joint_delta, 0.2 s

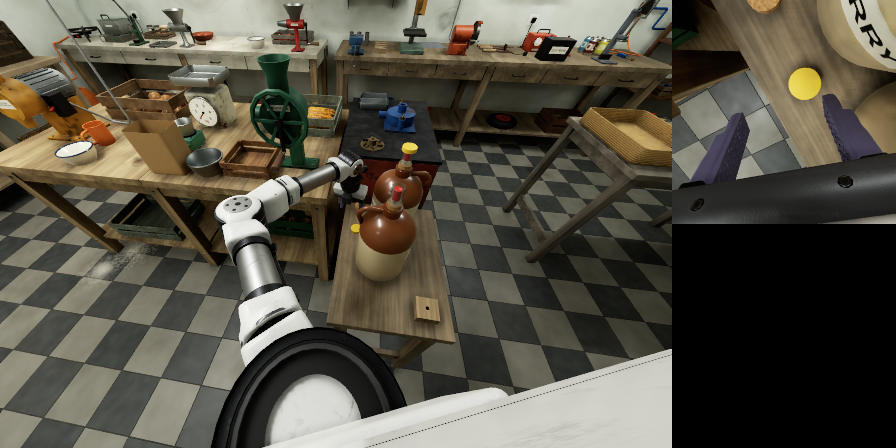R joints -23 84 96 80 98 73 157, 833 -201 131, 14 -11 -98, -58 -81 1, 66. Torso joints 640. Base. Camera 246 -16 747, 64 -13 -76, -21 -98 0

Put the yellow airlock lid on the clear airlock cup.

R511462531486539451484500 B500500500
